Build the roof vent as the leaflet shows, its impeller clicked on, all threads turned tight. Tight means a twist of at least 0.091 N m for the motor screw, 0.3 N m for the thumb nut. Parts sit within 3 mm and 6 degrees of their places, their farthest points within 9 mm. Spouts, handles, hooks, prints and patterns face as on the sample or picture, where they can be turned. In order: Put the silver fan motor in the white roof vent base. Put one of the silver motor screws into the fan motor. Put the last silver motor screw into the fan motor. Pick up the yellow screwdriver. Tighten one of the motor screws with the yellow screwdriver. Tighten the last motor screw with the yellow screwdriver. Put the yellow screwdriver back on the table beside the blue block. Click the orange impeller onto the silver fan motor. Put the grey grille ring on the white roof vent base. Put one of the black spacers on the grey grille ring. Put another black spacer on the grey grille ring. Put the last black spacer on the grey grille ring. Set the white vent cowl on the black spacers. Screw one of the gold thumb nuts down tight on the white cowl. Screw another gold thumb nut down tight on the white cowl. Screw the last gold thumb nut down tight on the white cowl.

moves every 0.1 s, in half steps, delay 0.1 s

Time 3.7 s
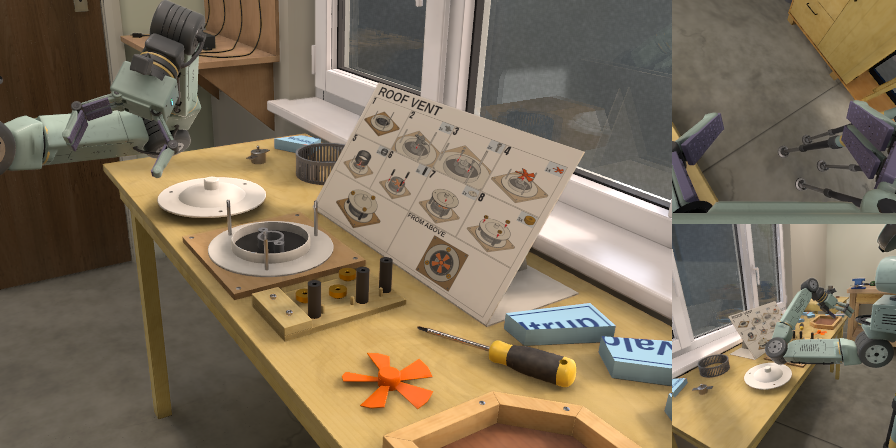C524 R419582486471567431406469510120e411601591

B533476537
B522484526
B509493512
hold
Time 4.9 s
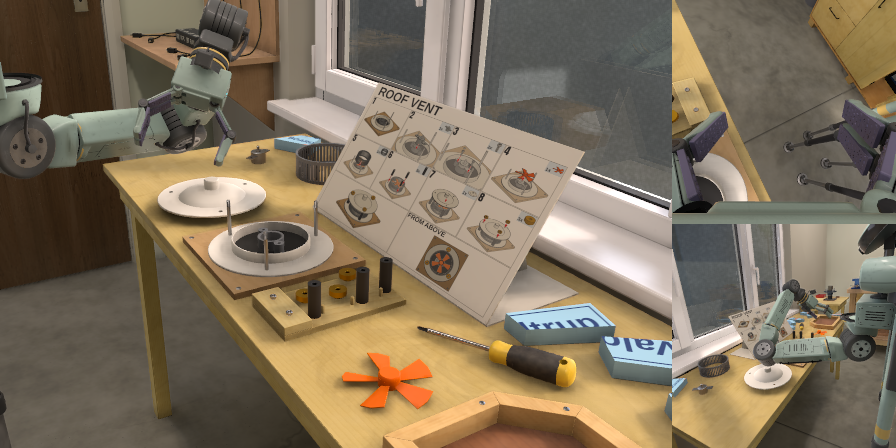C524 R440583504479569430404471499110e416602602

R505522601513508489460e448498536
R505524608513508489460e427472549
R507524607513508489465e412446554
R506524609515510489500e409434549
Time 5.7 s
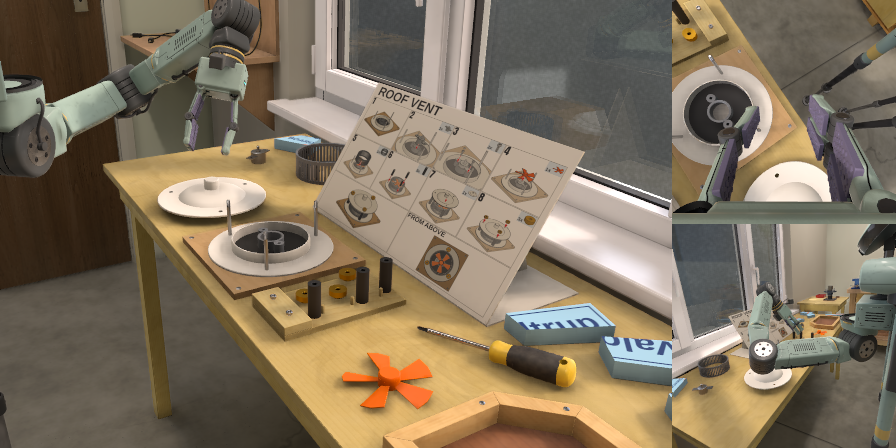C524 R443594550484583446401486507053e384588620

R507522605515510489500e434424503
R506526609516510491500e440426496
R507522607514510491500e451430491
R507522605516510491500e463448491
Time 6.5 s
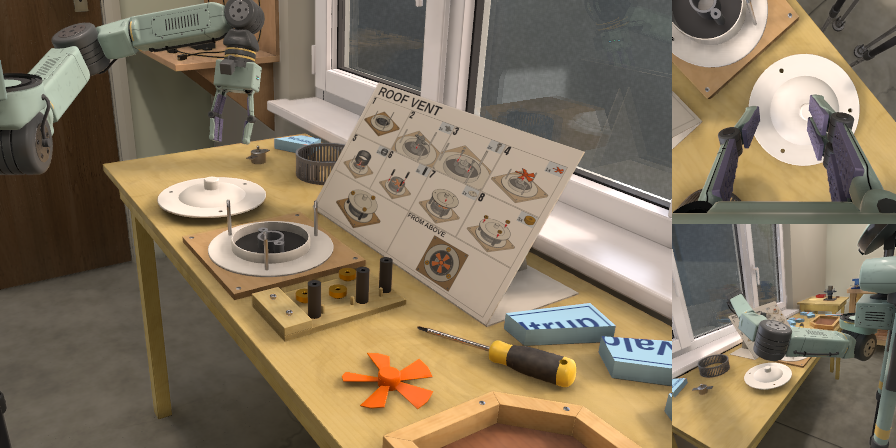C524 R445603594489593464402496519053e364566620

R509524606516510491500e501506502
R509526606517510493500
R509526606517512493500
R511526606517512493500
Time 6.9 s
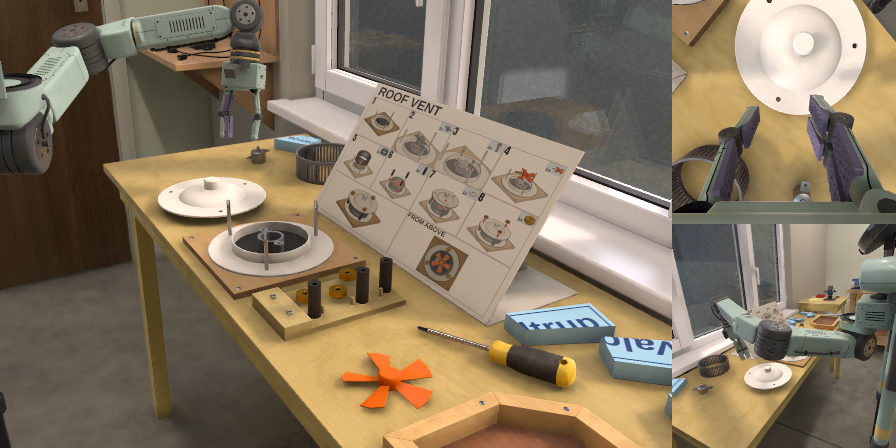C524 R447609621493597477404500527053e363566620

R511528606517510493500
R511528606517510493500
R511528606517512493500
R511530606515512495500
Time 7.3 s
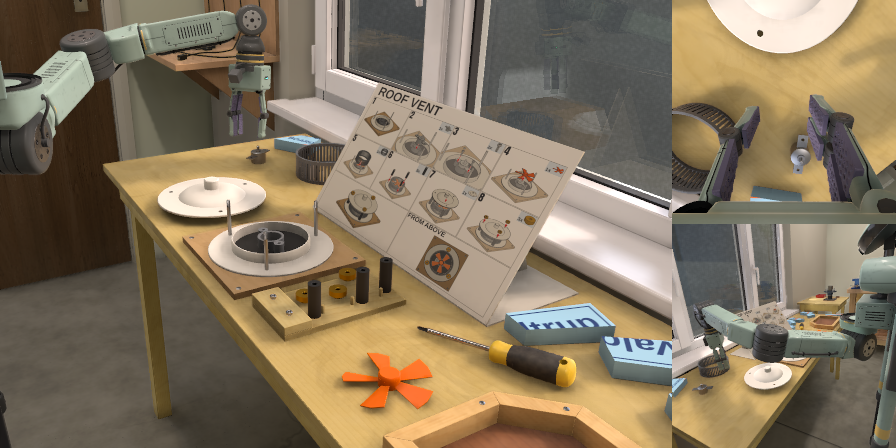C524 R448615644497599488406501535053e366569620

R511530597515510495500
R512530589515508495500
R511524566511506496500
R508522544508504498500
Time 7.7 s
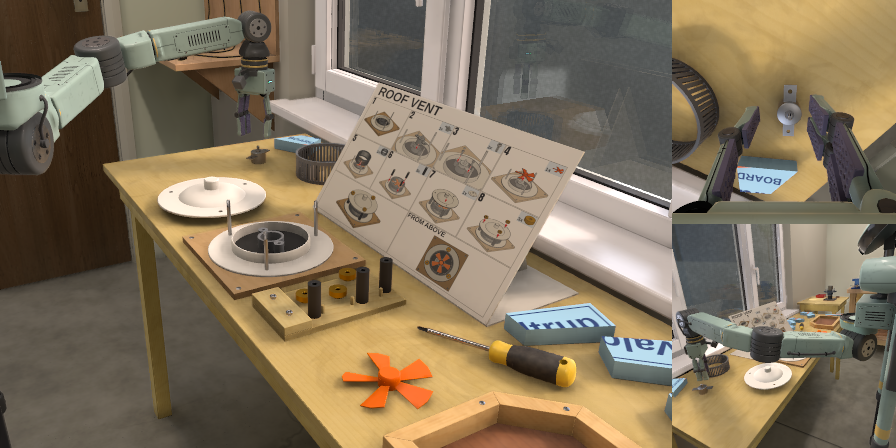C524 R450621665499600497409500541053e373572620

R508514518506504498500
hold
hold
R501500497
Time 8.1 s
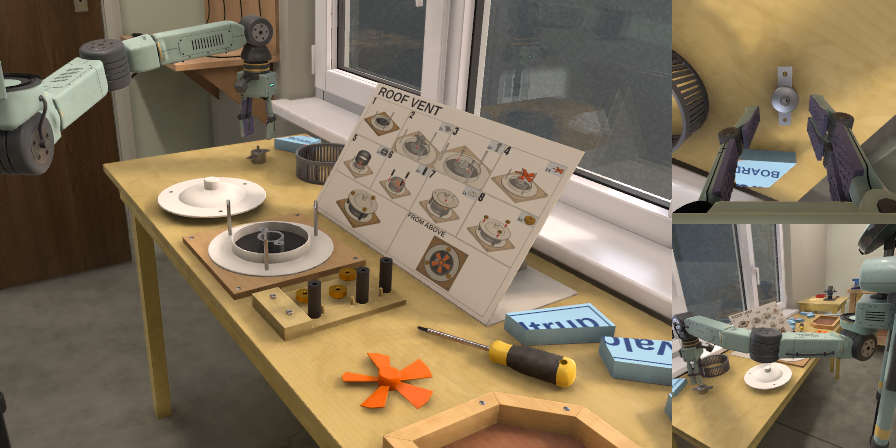C524 R450623669500600500410500543053e376574620

R499502498
R497516499
R497530497
R497540499
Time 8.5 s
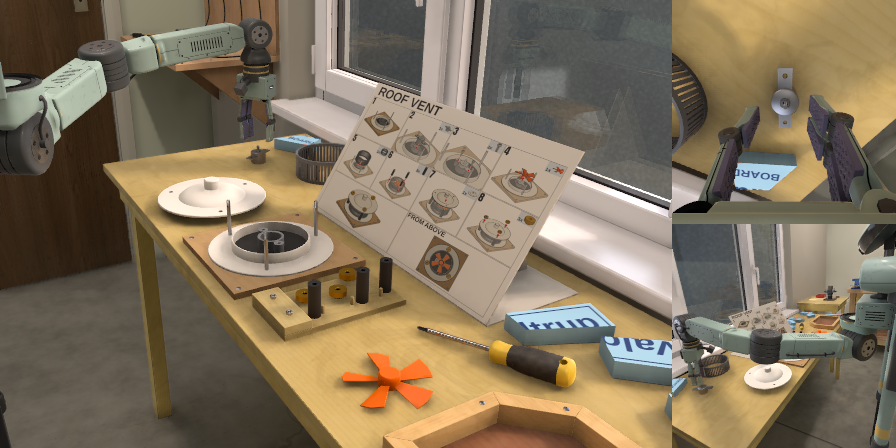C524 R450625669500600500410500543053e375574620

R499540498
R499534498
R500522500
hold
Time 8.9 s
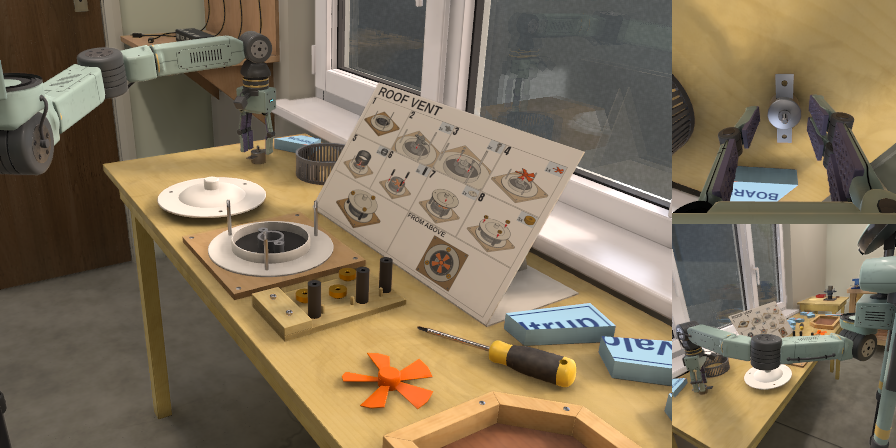C524 R450633668500600500410500543053e373578621

hold
R500500500
hold
R500500500500500500470
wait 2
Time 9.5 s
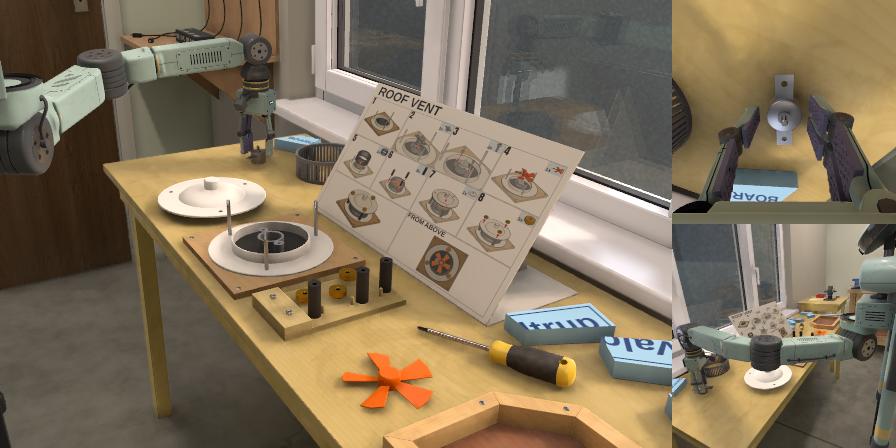C524 R450634669500600500410500543052e373579621

hold
hold
hold
hold
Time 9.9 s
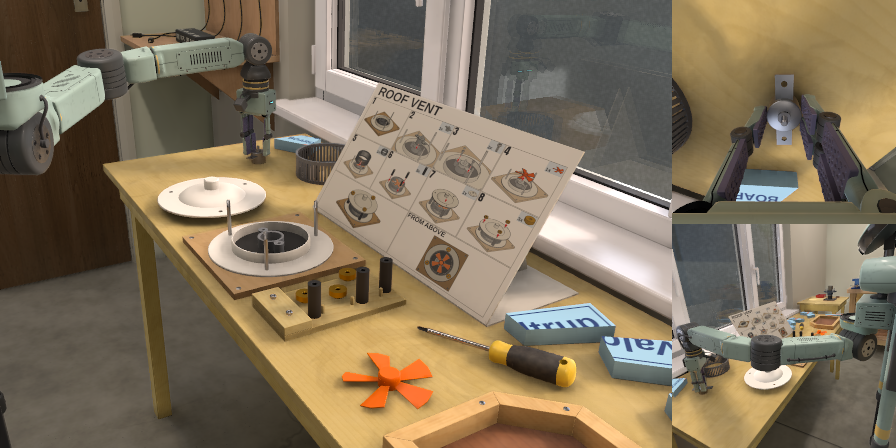C524 R450634669500600500410500543036e373579621

hold
hold
hold
R500484500
R501466496500498500500
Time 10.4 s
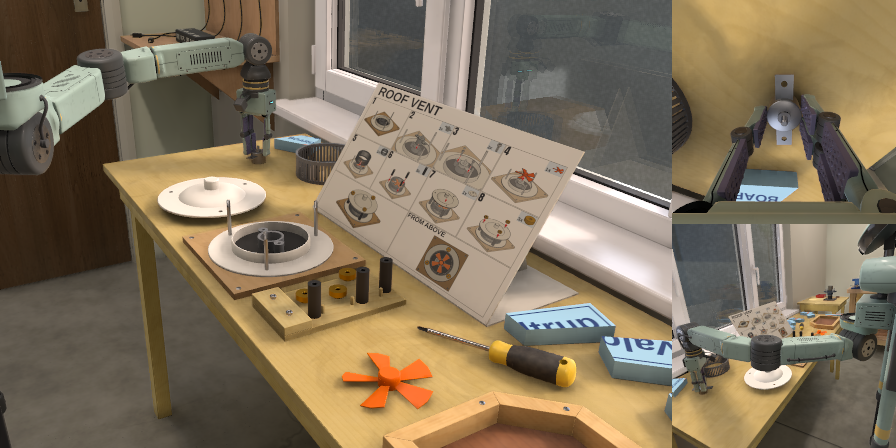C524 R450634669500600500410500543036e373579621

R505450477499494498500
R509444455500490500500
R511452429500486500500
R515466409500482500500
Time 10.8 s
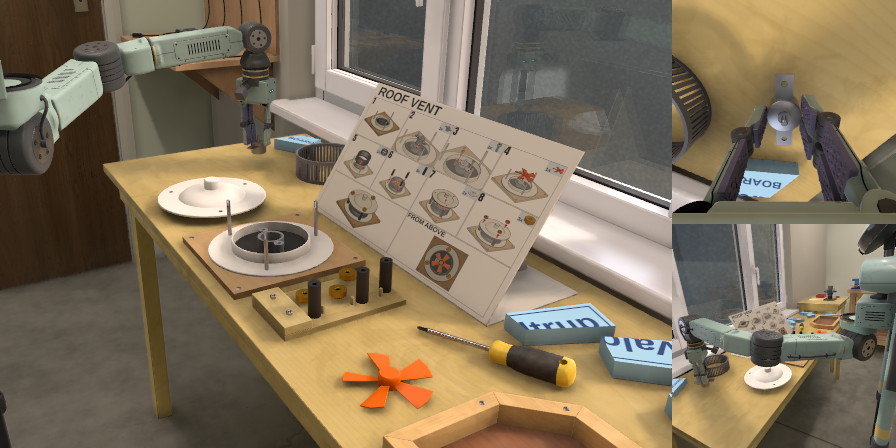C524 R451624663500600500408500539036e372574621

R517478398498478501500
R516486394498476501500
R516490394498478501500
R517492396498478501500
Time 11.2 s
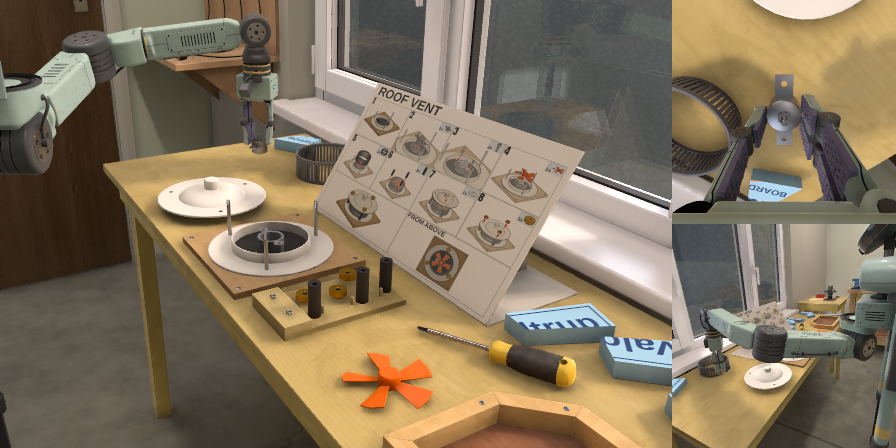C524 R454619642500600501403500525036e367569620

R517494398497478499500
R519496395497478499500
R519496391498476501500e517478493
R519496395498476501500e524474490
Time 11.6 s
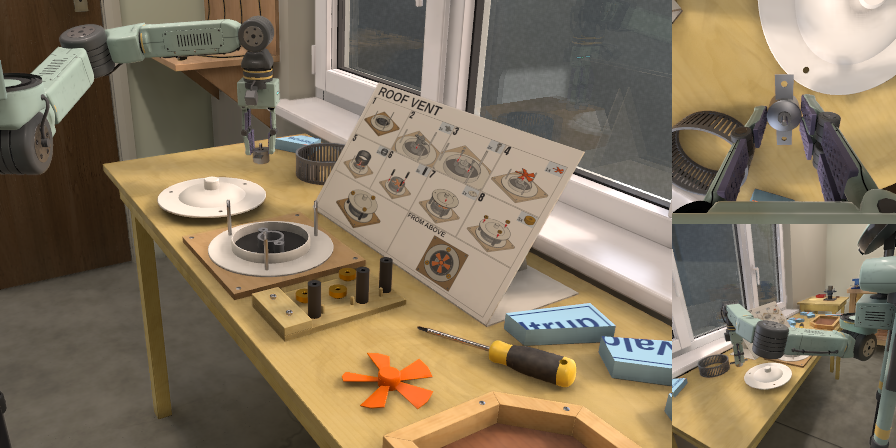C524 R458618620500600501400500509036e367566619

R519496395500478500500
R517498396500478500500
R518496393498478501500
R517496398498478501500
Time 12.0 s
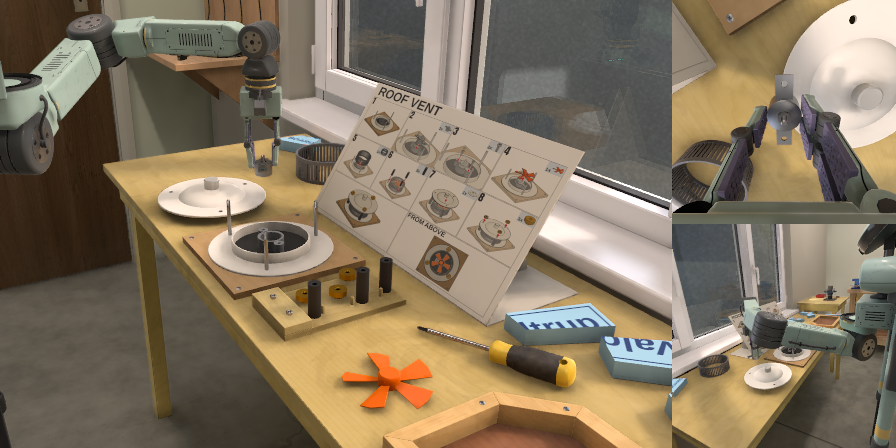C524 R461617599500600501400500493036e374561617

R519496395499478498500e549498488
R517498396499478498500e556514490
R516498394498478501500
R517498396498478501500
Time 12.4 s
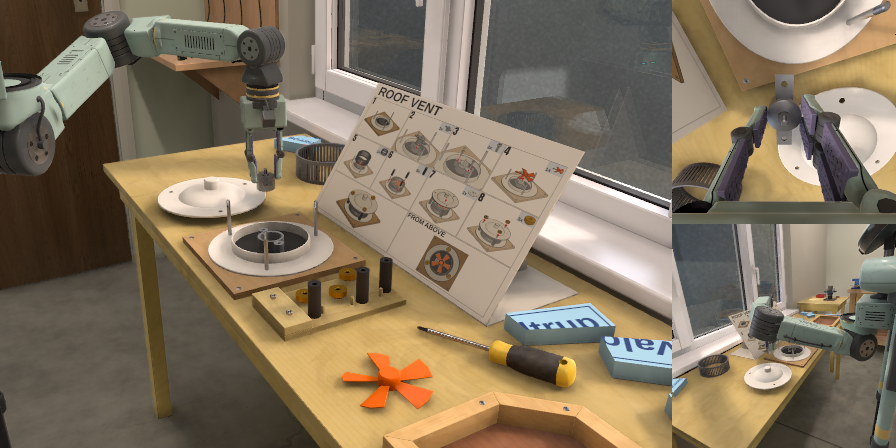C524 R465617574500600501403500475036e384560614

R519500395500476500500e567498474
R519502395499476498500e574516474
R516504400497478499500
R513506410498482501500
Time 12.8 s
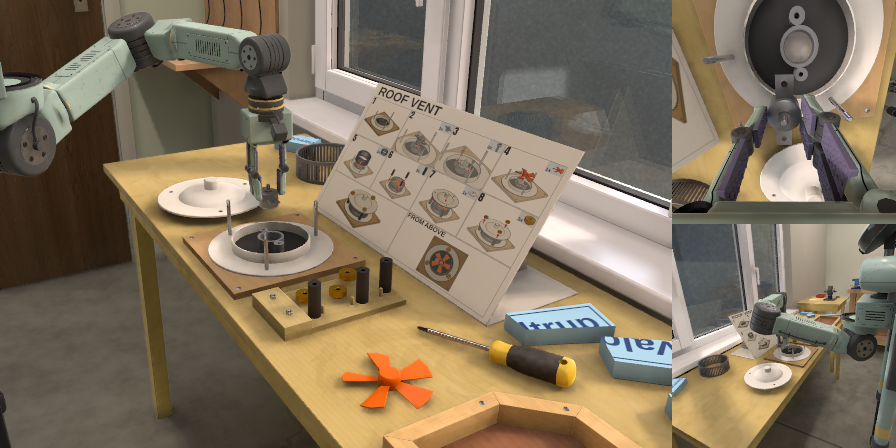C524 R469617551500600501409500458036e399560608

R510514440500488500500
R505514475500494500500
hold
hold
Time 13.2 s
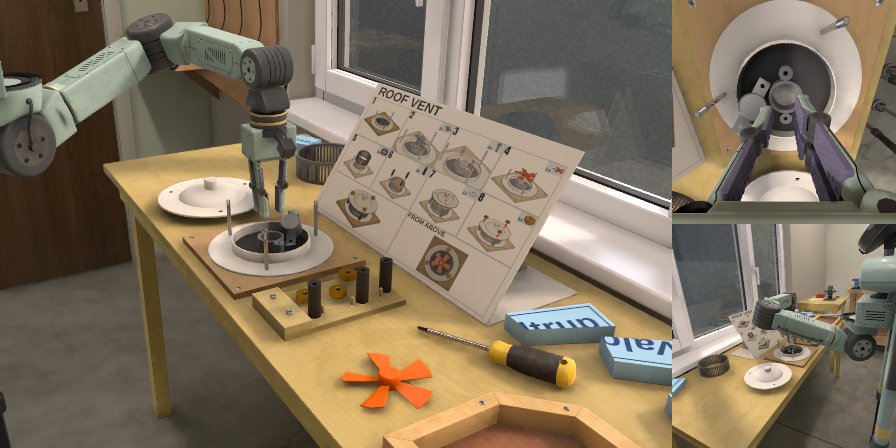C524 R471619537500600501414500450023e408559602

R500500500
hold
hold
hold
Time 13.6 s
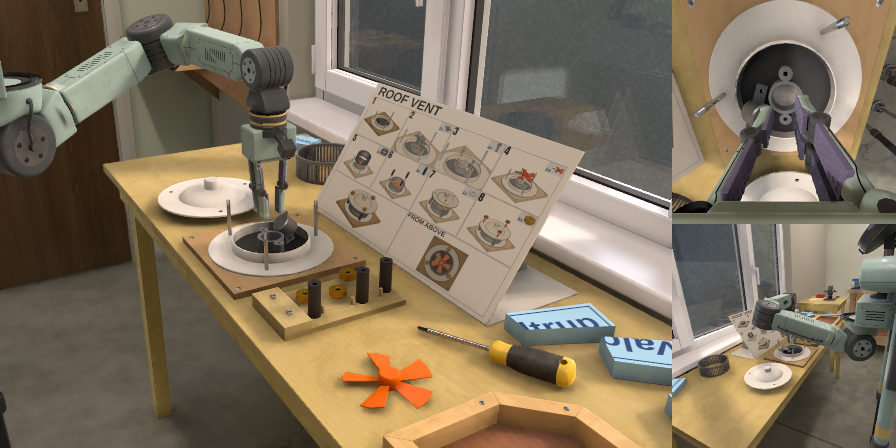C524 R471619537500600500414500450023e408559603

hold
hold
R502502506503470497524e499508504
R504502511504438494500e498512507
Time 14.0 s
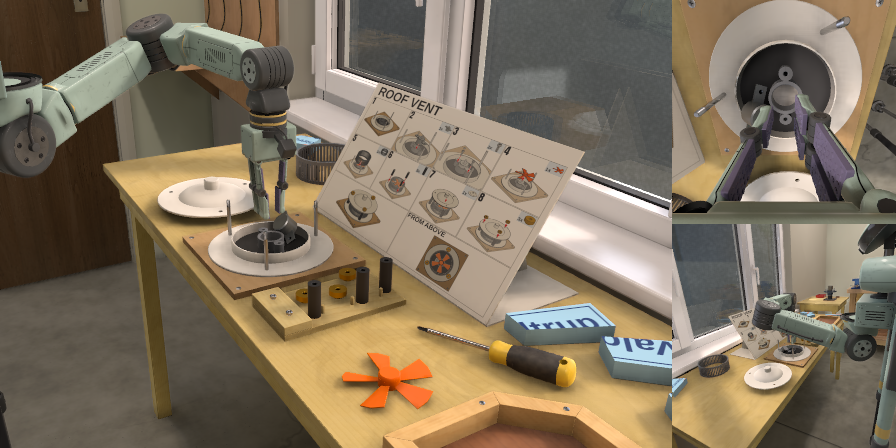C524 R471619537500600500414500450023e408559603

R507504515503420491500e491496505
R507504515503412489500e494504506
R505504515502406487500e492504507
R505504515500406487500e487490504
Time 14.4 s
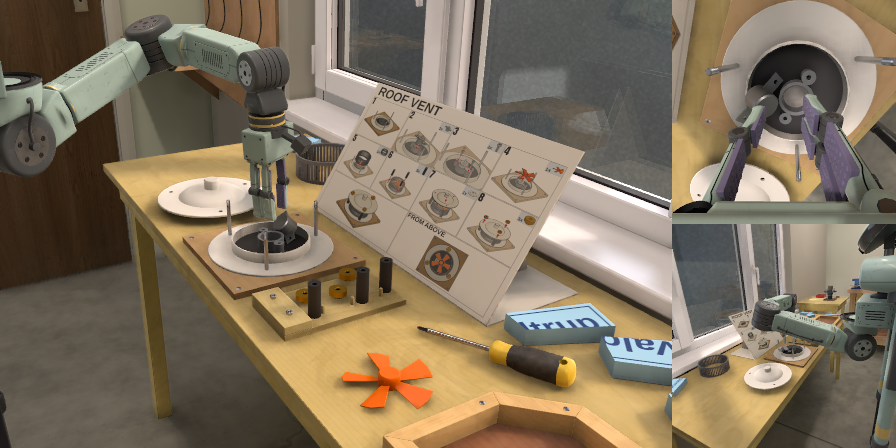C524 R472620540505600504454506412044e407560604

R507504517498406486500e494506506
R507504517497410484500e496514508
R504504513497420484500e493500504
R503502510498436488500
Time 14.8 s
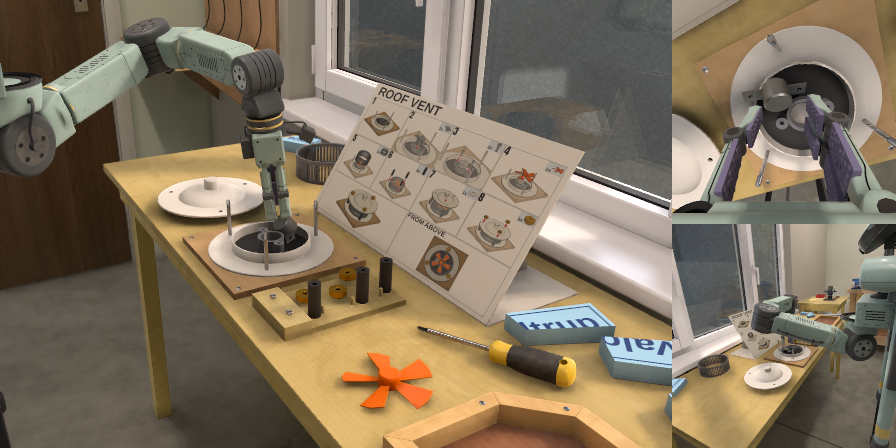C524 R473621544511599509522506403047e406561605

R502500506498462494500
hold
hold
R500500500
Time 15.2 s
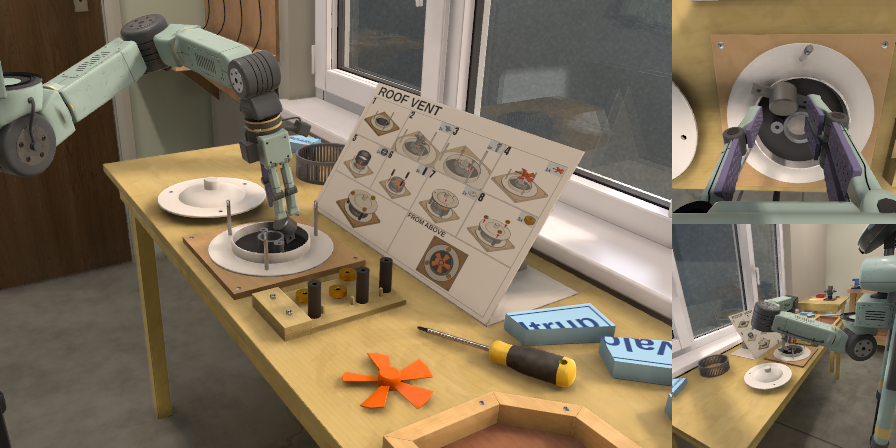C524 R474621545514598511551503414047e405559605

R501502502
R503512503498498501500
R508520504497494503500
R510526505
R508528506499498503500
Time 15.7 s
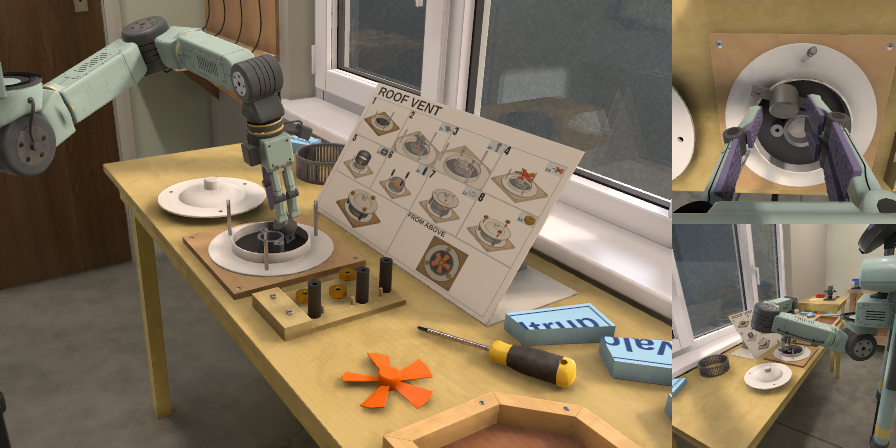C524 R474624546512599510553502415047e405561605

R506524504
R505514503
R503506501
hold
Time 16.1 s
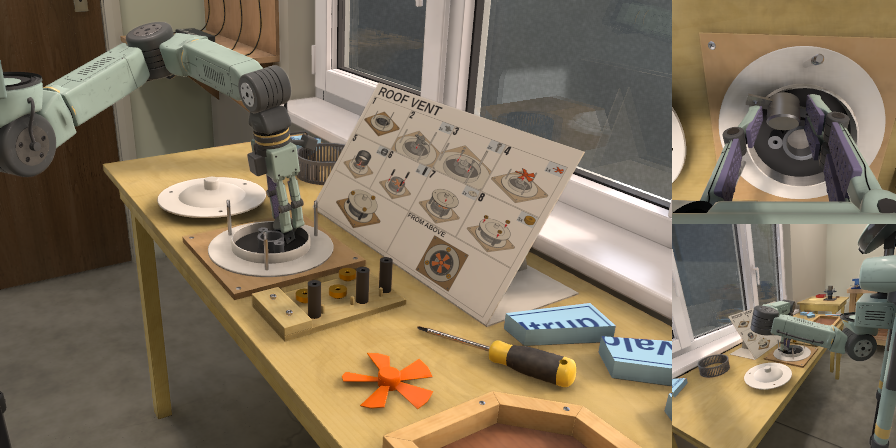C524 R476628547511599510554503416047e407563606

hold
R500500500500500500476
hold
hold
hold
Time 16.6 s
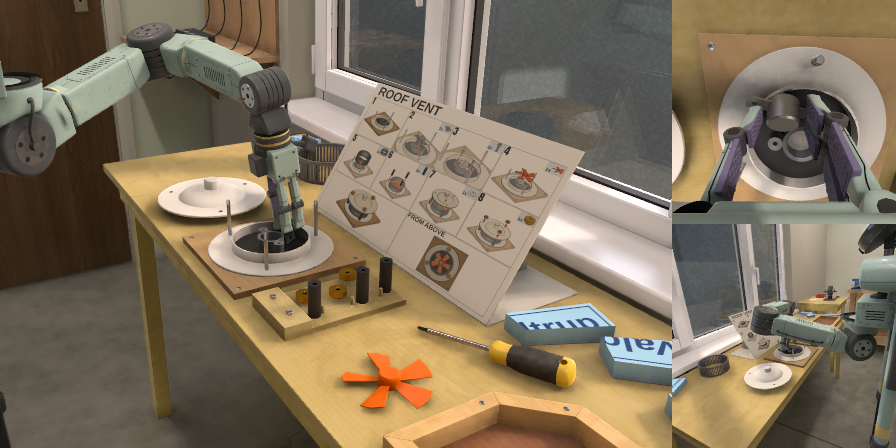C524 R476629547511599510554503416046e407563606

hold
hold
hold
hold
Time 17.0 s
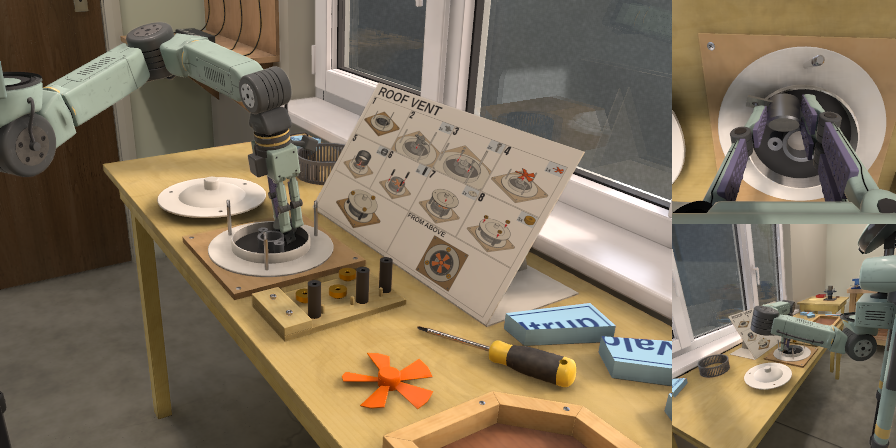C524 R476629547511599510554503416037e407563606

hold
hold
R498484501
R497466503
R490456520
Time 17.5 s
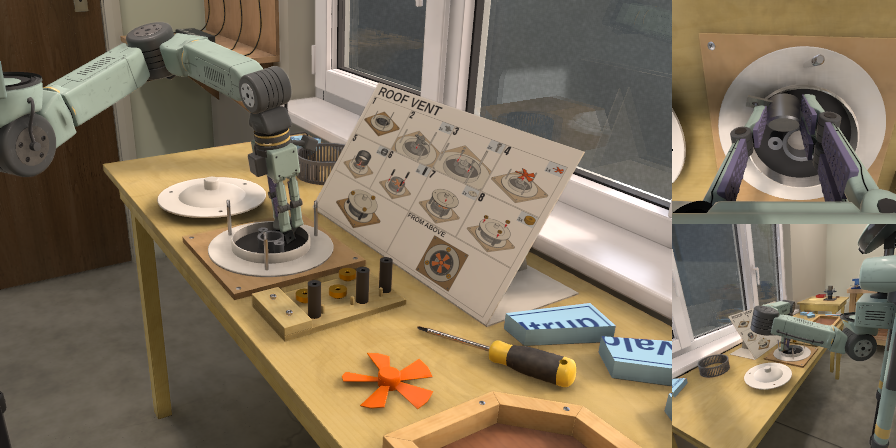C524 R476628547511599510554503416036e406563606

R478458543500502500500
R463470569499504498500
R454482586501506496500
R450492592500506494500
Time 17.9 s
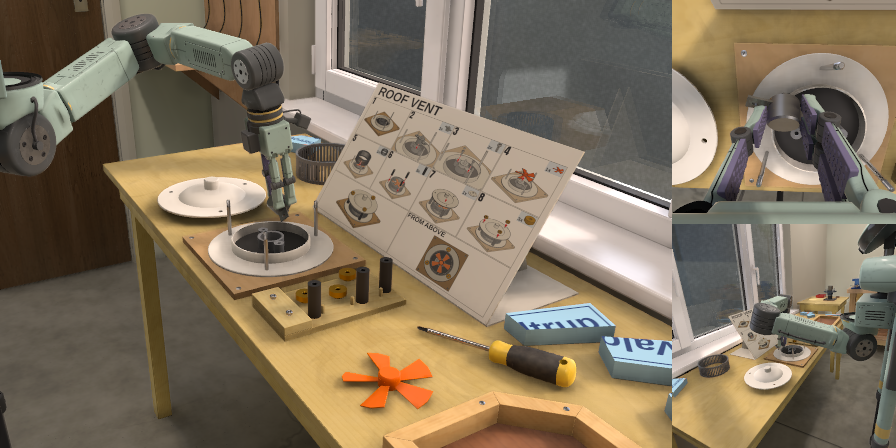C524 R473620553511599510553502415036e396560610

R447496595499506492500
R448498593501506489500e387532533
R447498591500506487500
R448500593501506485500
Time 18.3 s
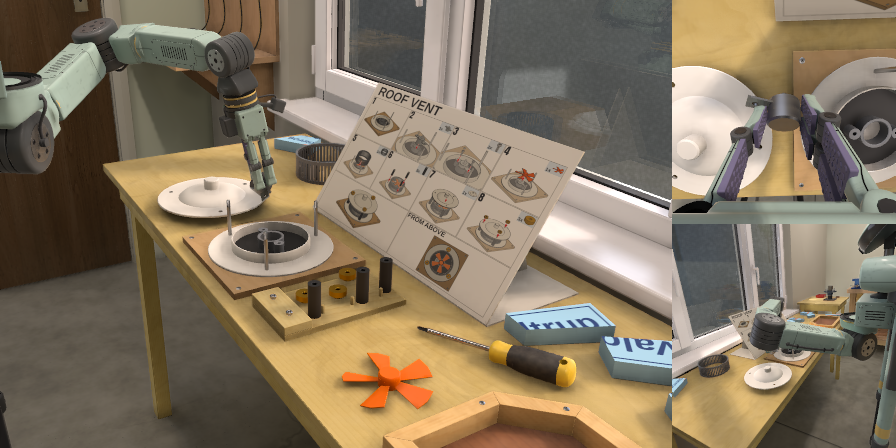C524 R460618576519598509548498412036e372564619

R446500593501504483500
R447502591500504479500
R447504591499506477500
R445504591500506475500
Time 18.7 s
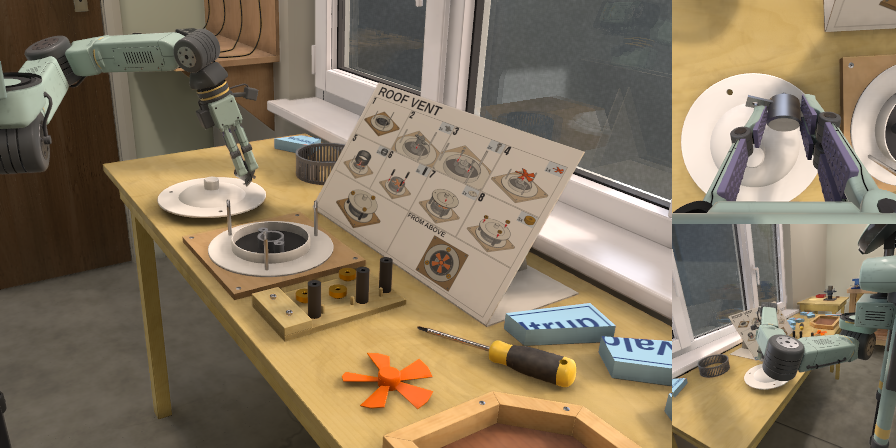C524 R450618593530595508545493411036e344575620

R445504591502506472500
R445504591501506470500
R447506591501506470500
R445508591502506466500
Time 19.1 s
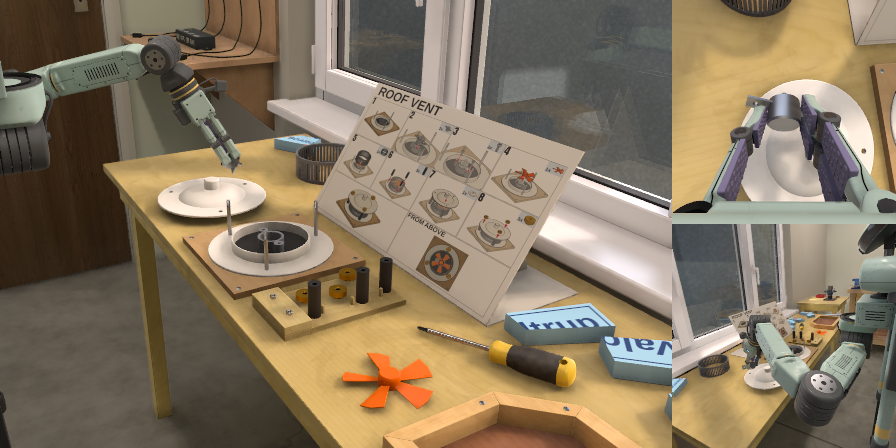C524 R437619616552585505537483409036e319592613

R445512589501506464500
R447518589500506462500
R451526583500504462500
R455536576501504464500
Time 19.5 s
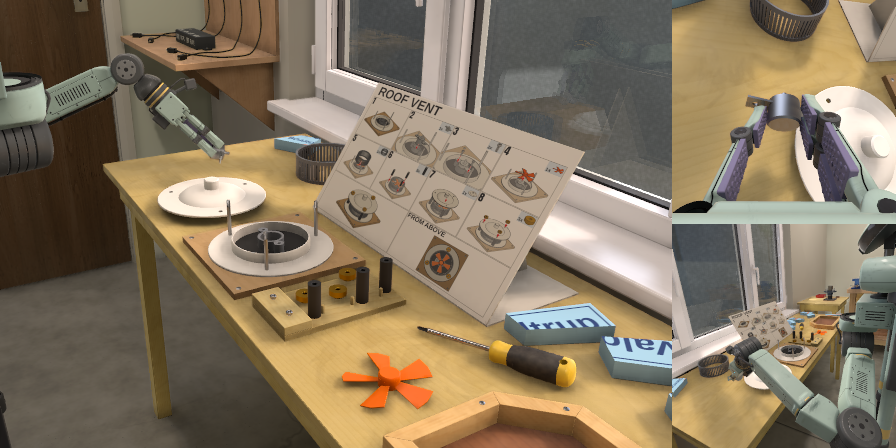C524 R425622636573568502527474407036e305615600

R464544564503504470500
R478544541502502480500
R492536515
R497520503
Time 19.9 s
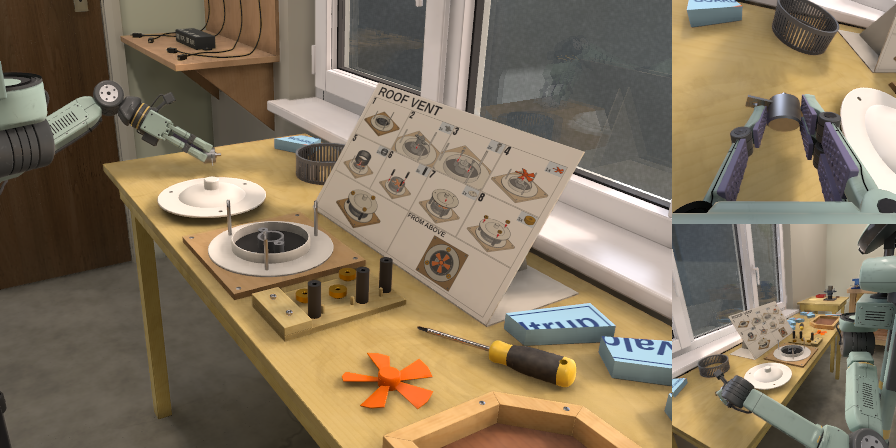C524 R418630649586551500518470406036e305633590

R500508500500500500500
hold
hold
R499504498
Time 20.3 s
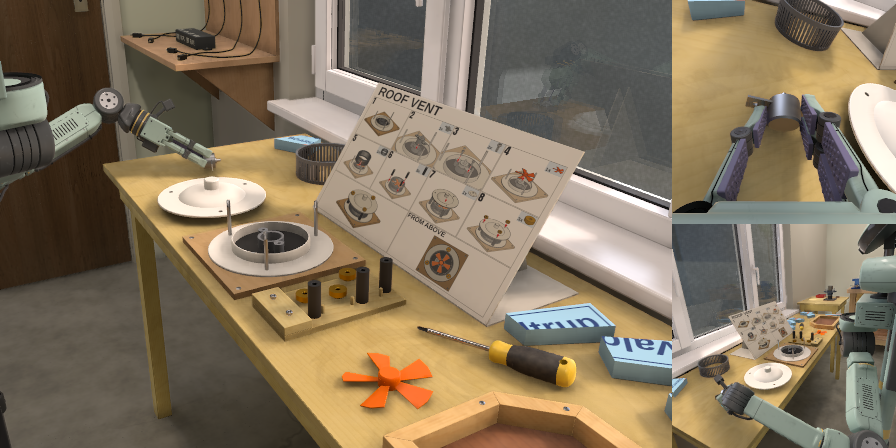C524 R417634650587550500518470406036e305635589

R499510498
R500510500
R500508500
R500504500
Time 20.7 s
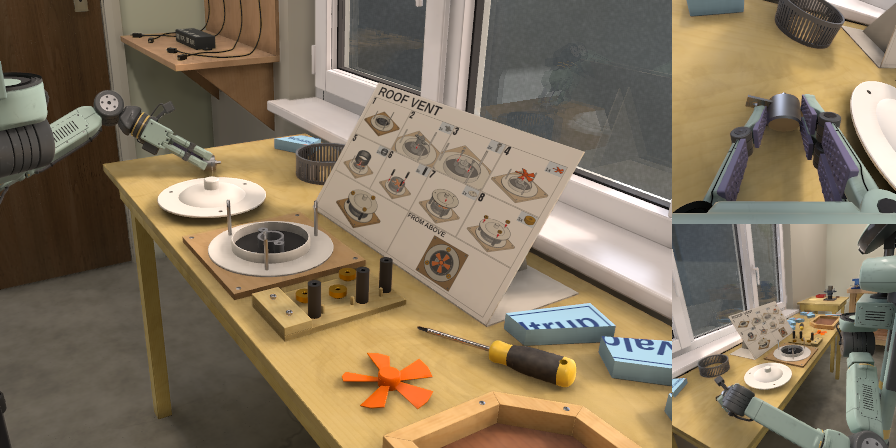C524 R417635649587550500518470406036e305636588

hold
hold
R500502500500500500510
R500502500500500500507
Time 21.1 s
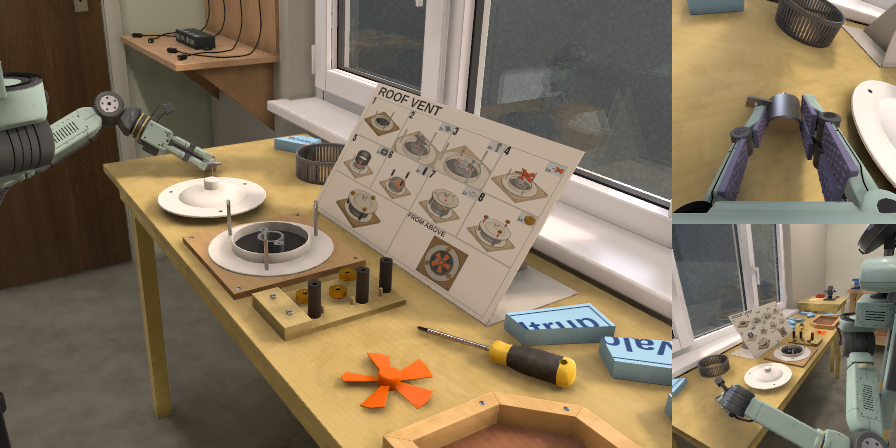C524 R417636649587550500518470406037e305636588

hold
hold
hold
hold
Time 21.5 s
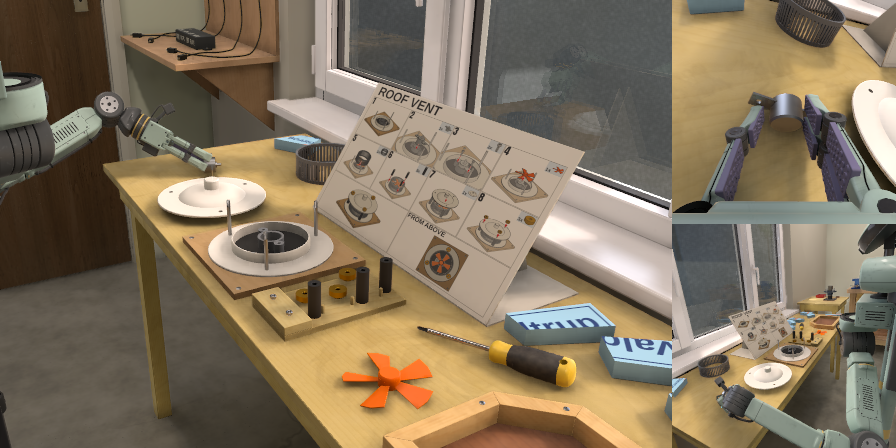C524 R417636649587550500518470406044e305636588

hold
R492482501501500502540
R485468501502500508540
R489472499504500520540
R501484497507502534540
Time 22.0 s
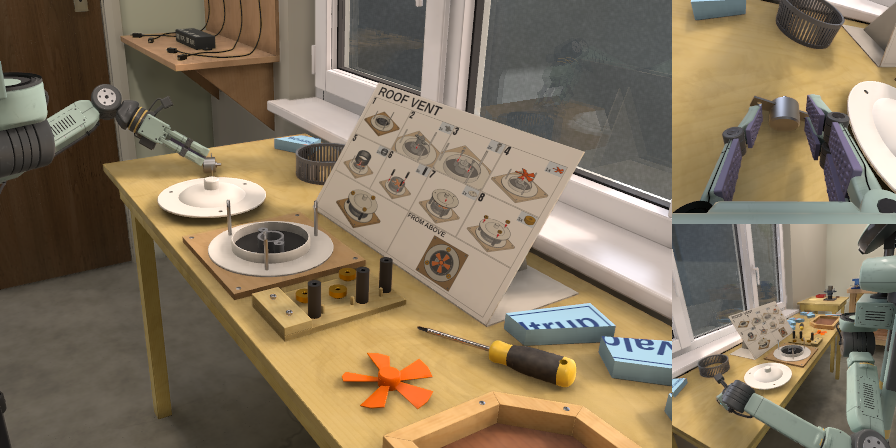C524 R415632650585553501519472406051e304633589

R510492497509502539540
R514496498509502541500
R514500498507500540500e525422551
R514500498507502542500
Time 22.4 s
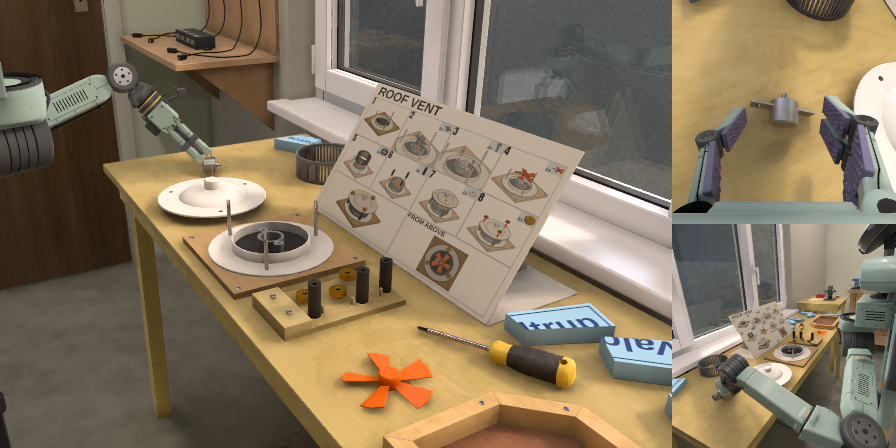C524 R417630649569573504524482405081e304616599

R514498498507502542500
R514498498509502539500
R514500498507502540500
R514502498507504540500
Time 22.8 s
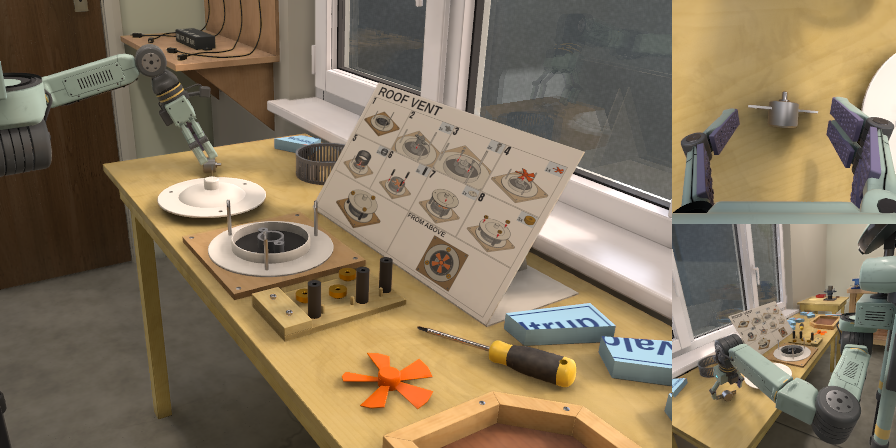C524 R421630648540591508526497403095e313598609

R514500498507504542500
R514502498505502541500
R514502498505502541500
R514502498505504541500
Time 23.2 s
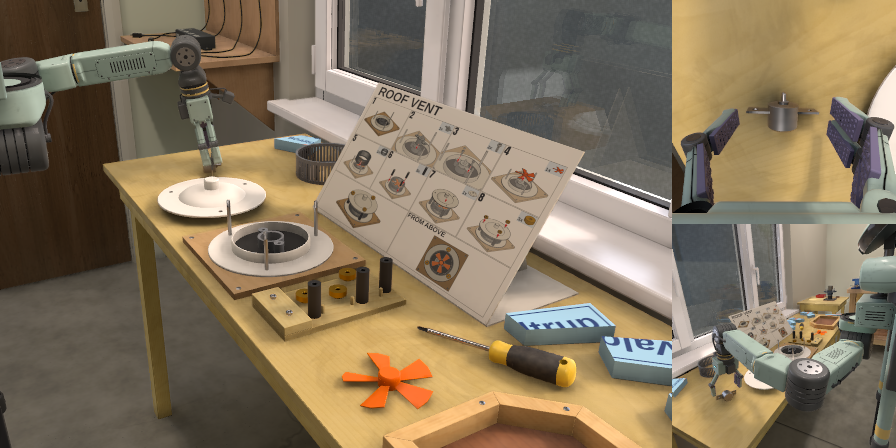C524 R424631648511599511523509403095e328583617

R514502498505504541500
R514502498505502541500
R512502498504502539500e588458505
R510502499502502533500e575458499
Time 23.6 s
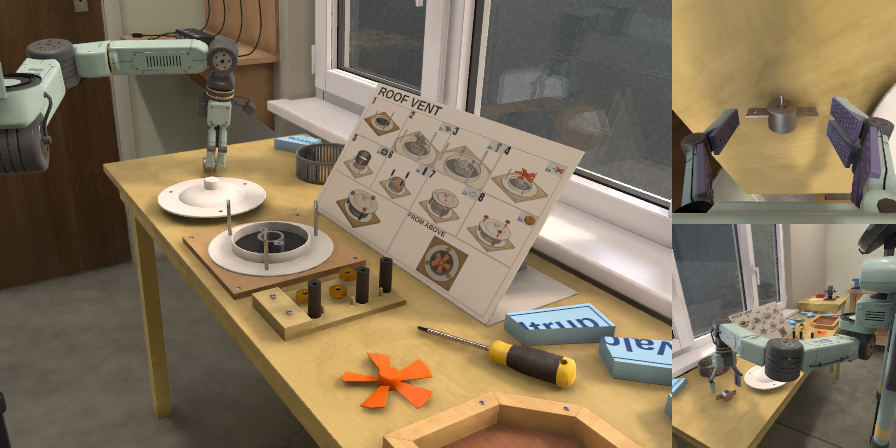C524 R427631647481597515516518403095e347574621

R506500498502502518500e543472497
hold
hold
hold
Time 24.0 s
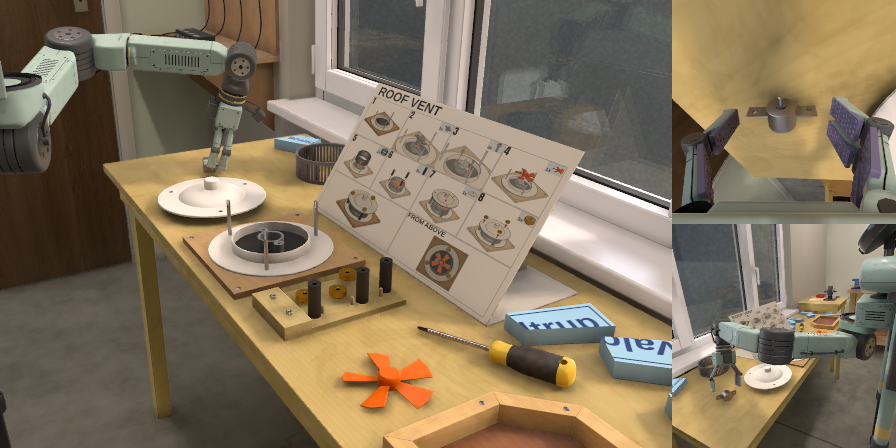C524 R428631647470594516513521403095e357568620

R496514506500494500500
R491526511498488501500
R490526509498490501500
R493520504
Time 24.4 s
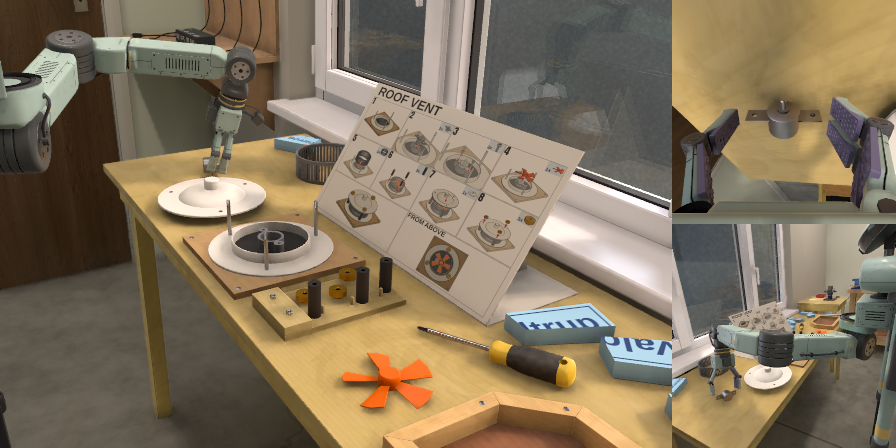C524 R427634648469594514517520404095e357570621

hold
R498504501
hold
hold
R500500500500500500477
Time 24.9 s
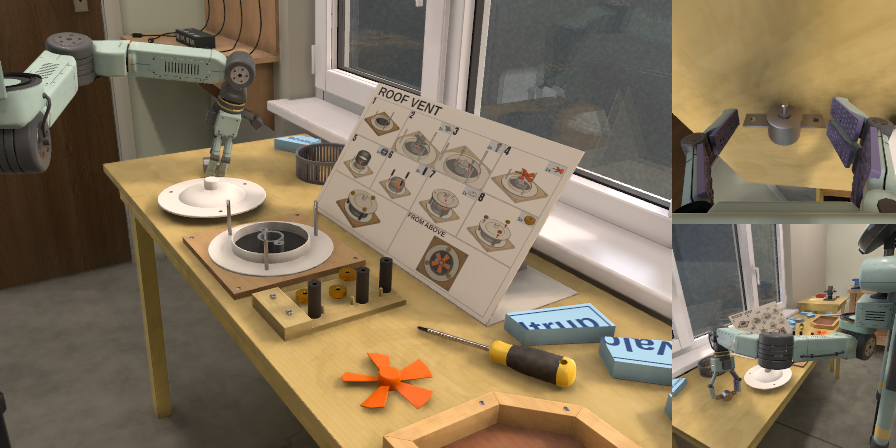C524 R426637649469594514519520404095e357571621

hold
hold
hold
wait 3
R500500500
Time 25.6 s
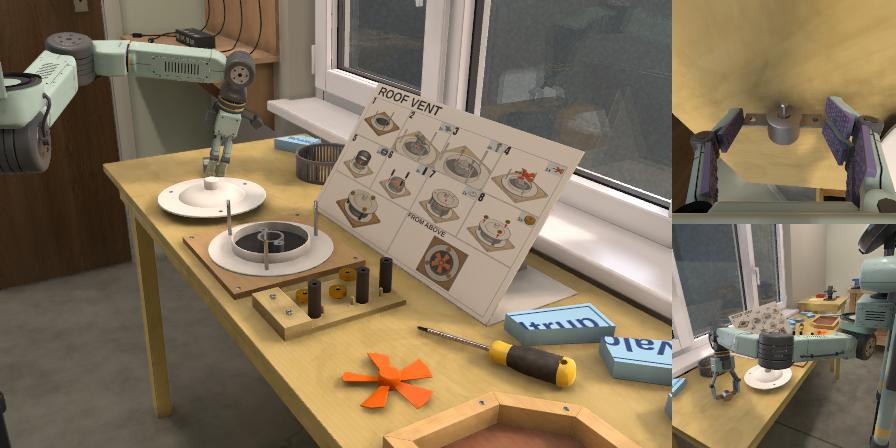C524 R426637649469594513519520404085e357571621

hold
hold
hold
hold
R500490500501502489500
